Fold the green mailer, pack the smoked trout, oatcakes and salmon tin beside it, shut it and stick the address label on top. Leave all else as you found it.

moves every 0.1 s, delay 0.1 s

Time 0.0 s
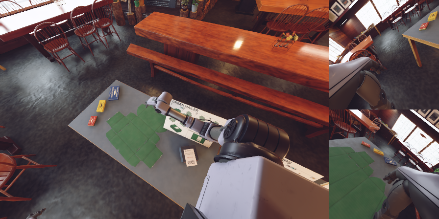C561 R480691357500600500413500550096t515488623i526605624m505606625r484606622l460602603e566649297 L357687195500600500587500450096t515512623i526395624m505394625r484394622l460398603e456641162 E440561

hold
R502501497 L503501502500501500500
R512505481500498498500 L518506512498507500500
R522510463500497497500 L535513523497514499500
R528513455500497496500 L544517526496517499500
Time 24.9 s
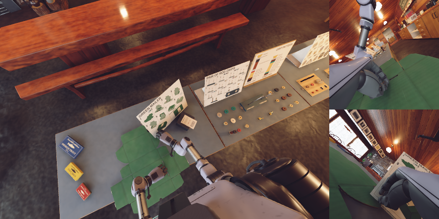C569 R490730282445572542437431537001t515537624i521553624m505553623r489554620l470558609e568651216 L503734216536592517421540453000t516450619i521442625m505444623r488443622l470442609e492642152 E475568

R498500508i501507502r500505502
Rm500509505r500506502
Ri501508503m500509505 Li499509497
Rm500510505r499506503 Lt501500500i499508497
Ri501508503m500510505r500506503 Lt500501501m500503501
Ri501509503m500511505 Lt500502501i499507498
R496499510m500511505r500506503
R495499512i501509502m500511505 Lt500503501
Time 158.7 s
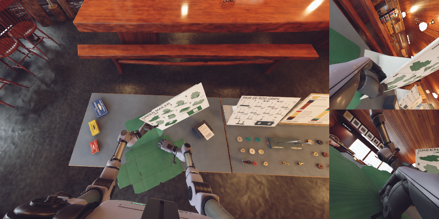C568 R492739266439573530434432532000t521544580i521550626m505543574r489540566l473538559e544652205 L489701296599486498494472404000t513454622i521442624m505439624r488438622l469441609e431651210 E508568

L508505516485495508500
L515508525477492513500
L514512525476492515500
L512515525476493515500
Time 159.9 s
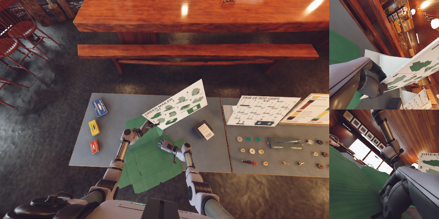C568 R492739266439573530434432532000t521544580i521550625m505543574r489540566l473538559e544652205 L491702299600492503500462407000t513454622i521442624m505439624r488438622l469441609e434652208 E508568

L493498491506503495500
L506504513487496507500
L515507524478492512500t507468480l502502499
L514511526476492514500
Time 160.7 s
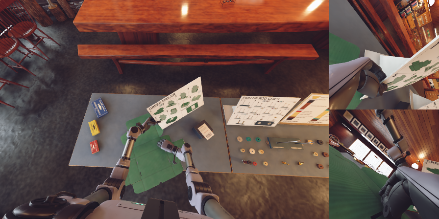C568 R491739266439573530434432532000t521544580i521550625m505543574r489540566l473538559e544652205 L495708308599510509514441420000t512454622i521442624m505439624r488438622l469441609e446653210 E508568

R499508496
L499498501499499500500l502502500
Ll502501500
Ll502502500
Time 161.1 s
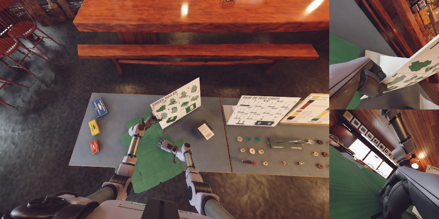C568 R492739266439573530434432532000t521544580i521550626m505543574r489540566l473538559e544651205 L496711311598518511521435427000t512454622i521442624m505439624r488437622l469441609e452652212 E508568

Ll502503499
hold
L498497499502501497500
L493492489509503491500t509468480l502502500
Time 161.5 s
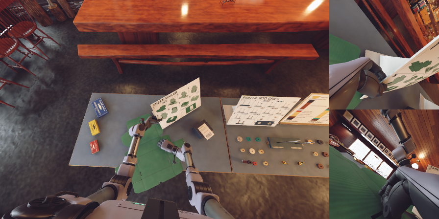C568 R492739266439573531434432532000t521544580i521550626m505543574r489540566l473538559e544652205 L497711311598519511521435427000t511454622i521442624m505439624r488437622l469441609e452652212 E508568

L488486479517505485500l502501500
Ri499493497 L485484474520506483500l502502500
L484485471521507482500t509468480l502502499
L483488468523509482500l502502499
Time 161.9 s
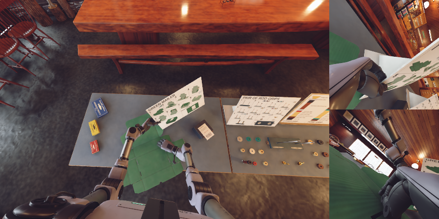C568 R492739266439573530434432532000t521544580i521550626m505543574r489540566l473538559e544652205 L493705304600500507506450413000t512454622i521442624m505439624r488438622l469441609e440652208 E508568

L483491469523510483500l502502500
L493497489507503493500l501501500
L507505514486495507500
L516510525476492514500l502502499
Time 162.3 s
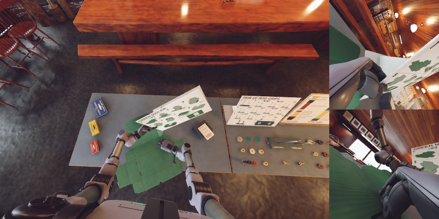C568 R491739266439573530434432532000t521544580i521550625m505543574r489540566l473538559e544652205 L488701294598481494490476403000t512454622i521443624m505439624r488438622l469441609e430651213 E508568

L515514526476493515500l502502500
L513517525476493515500m500508497l502501500
L513517524477493515500l502501500
Ri500494497 L504505506492497505500l502502500
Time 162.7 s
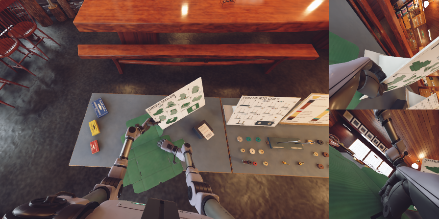C568 R491739266439573530434432532000t521544580i521550625m505543574r489540566l473538559e544652205 L494707307600505508510443418000t512454622i521442624m505439624r488438622l469441609e444653210 E508568

Ri500494497 L493491486510502492500l502502499
L485484474519505484500l502502499
L484483470522506482500l502502499
L483487467524509482500l502501500
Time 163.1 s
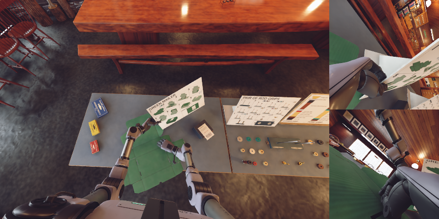C568 R491739266439573530434432532000t521544580i521550625m505543574r489540566l473538559e544652205 L494705305600500507506449414000t512454622i521442624m505439625r488438622l469441608e441652209 E508568

L482490468524510482500l502501500
L491497488508503493500l502501500
L507504512487495506500l502501500
L517509524476493513500t509468480r500505498l502502500
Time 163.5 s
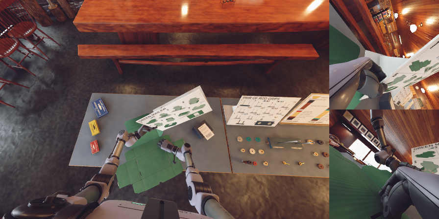C568 R491739266439573531434432532000t521544580i521550625m505543574r489540566l473538559e544652205 L488701295598482495490475404000t512454622i521442624m505439624r488438622l469441609e430651213 E508568

L515514526475493515500i499515494l502502500
L513517526476493516500l502502500
L514517525477493516500l502502499
L505507509490496506500l502503499
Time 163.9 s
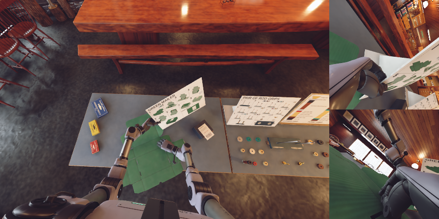C568 R491739266439573530434432532000t521544580i521550625m505543574r489540566l473538559e544652205 L494706305600501507506447415000t512454622i521442624m505439625r488438622l469441609e443653210 E508568

L494492488508501493500r500505498l502502499
L485484475519505485500l502501500
L484483470522506482500i499516493l502501500
L483486468523508482500r500504499l502501500
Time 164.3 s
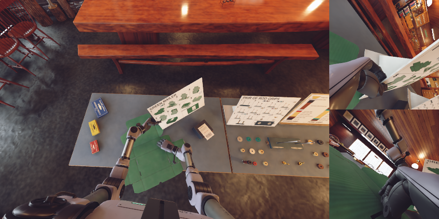C568 R491739266439573530434432532000t521544580i521550626m505543574r489540566l473538559e544652205 L494706305600501507506449414000t512454622i521442624m505439625r488437621l469440608e441652209 E508568

L482489467524510482500l502502500
Ri499493497 L490496485510504491500l502502500
L505504510489496505500l502502500
L516509524477493513500l503503499
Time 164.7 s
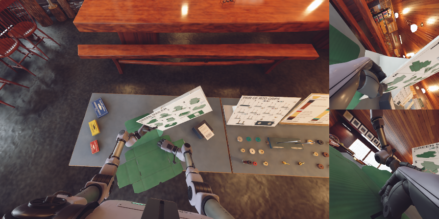C568 R491739266439573531434432532000t521544580i521550625m505543574r489540566l473538559e544652205 L488701294598481495490475404000t512454622i521442624m505439624r488437622l469440609e430651213 E508568

L516514527475492516500l503503499
L514517526476493516500l503503499
L514518525476493516500l502502500
L509513518482494511500l502502500
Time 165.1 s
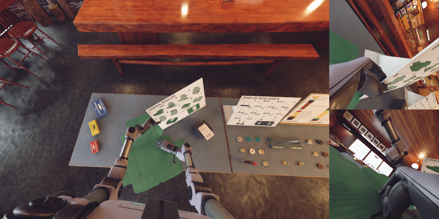C568 R491739266439573530434432532000t521544580i521550625m505543574r489540566l473538559e544652205 L495707307600504507508445417000t512454622i521442624m505439625r488437622l469441609e443653210 E508568

L504505508492496505500l503502500
Ll503503499
L500498500499499499500l503503499
Ll503503499
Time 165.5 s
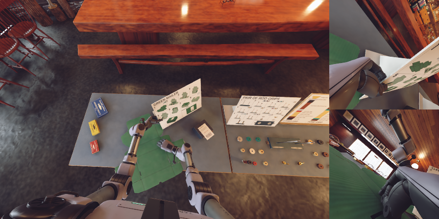C568 R491739266439573531434432532000t521544580i521550626m505543574r489540566l473538559e544652206 L497711312598517511519435427000t512454622i521442624m505439625r488437622l469440609e452652213 E508568

Ll503503499
L496494493505501495500l503503499
Ri499492497 L491488482514504488500l503503499
L486484474520506483500l503502500
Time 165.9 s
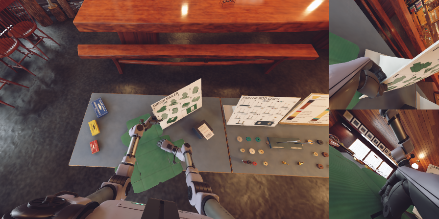C568 R491739266439573531434432532000t521544580i521551626m505543574r489540566l473538559e544652206 L497709310599512510515438423000t512454622i521442624m505439625r488437622l469440609e450652212 E508568

L484483471522506482500l503501500
L483486468523508481500l503501500
L483489467524510481500l503502499
L491496485510505491500l503502499
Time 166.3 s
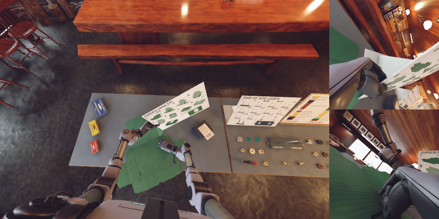C568 R491739266439573530434432532000t521544580i521550626m505543574r489540566l473538559e544652205 L491702297599485498493467406000t512454622i521442624m505439625r488437622l469440609e434652210 E508568

L506505511488496506500r500504499l503502500
L517511525476493514500r500504499l503501500
L516515527475492516500r500504499l503501500
Ri499492496 L513518525476493515500r500504499l503503499
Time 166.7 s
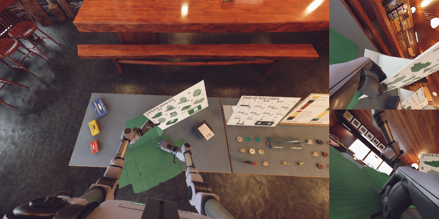C568 R491739266439573530434432532000t521544580i521550625m505543574r489540566l473538559e544652205 L493704303600495504502453412000t512454622i521442624m505439625r488437622l469439609e436652210 E508568

L511515520480495512500r500504499l503502499
L501502500497499501500r500504499l503502500
L491488481514503489500r500504499l503502500
L484482471521505484500r500504499l503502500
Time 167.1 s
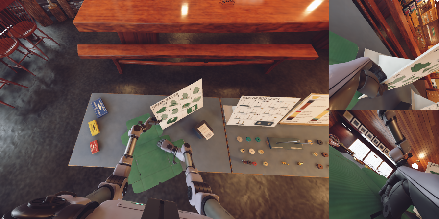C568 R491739266439573530434432532000t521544580i521550625m505543574r489540566l473538559e544652205 L496708308600505508510443419000t512454622i521442624m505438625r488437622l469439609e447653211 E508568

L484485468522507482500r500504499l504503499
L483488466524510481500r500504499l504503499
L488494480r500504499l504503499
L503503506492497503500r500504499l504502500
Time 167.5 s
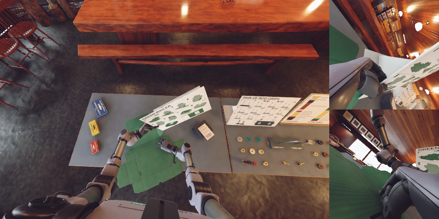C568 R491739266439573531434432532000t521544580i521550625m505543574r489540566l473538559e544652205 L489701295598481495490473404000t512454622i521442624m505439624r488437622l469440609e432652212 E508568

L516510524478493513500r500504499l504502500
L517515527475492516500r500504499l504502499
Ri499493497 L514517526476493516500r500504499l504503499
L513516522478494514500l504503499
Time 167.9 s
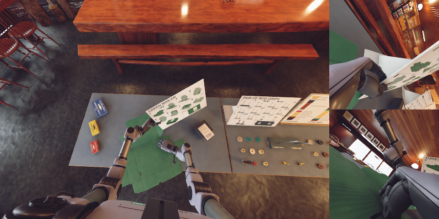C568 R491739266439573530434432532000t521544580i521549625m505543574r489540566l473538559e544652205 L494705304600497505503451413000t512454622i521442624m505439625r488437622l469440609e440652210 E508568

L503504505493498503500r500504499l504502500
L492490484511502490500r500504499l504502499
L485483473520505484500r500504499l504503499
L484484469522507482500r500504499l504503499
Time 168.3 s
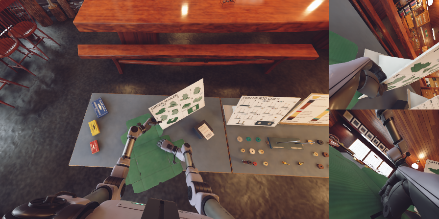C568 R491739266439573531434432532000t521544580i521550625m505543574r489540566l473538559e544652205 L495706305600501507506448415000t512454622i521442624m505438625r488437622l469439609e444653210 E508568

L483487466524509481500r500504499l504502500
L486492476518507486500r500504499l504502500
L499501500497499500500l504502499
L513508521480494511500r500503499l505503499
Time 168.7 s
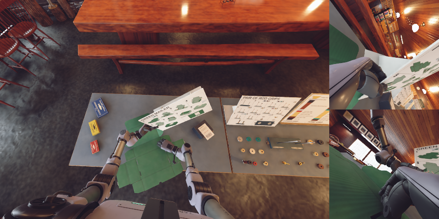C568 R491739266439573531434432532000t521544580i521550625m505543574r489540566l473538559e544652205 L490701295598481495490473404000t512454622i521443624m505439624r488437622l469439609e432652213 E508568

L517514527475493515500l505503499
Ri499493497 L515517527475493516500l504502500
L514518526476493516500t509467479r500503499l505502500
L510512517483495511500r500503499l505503499
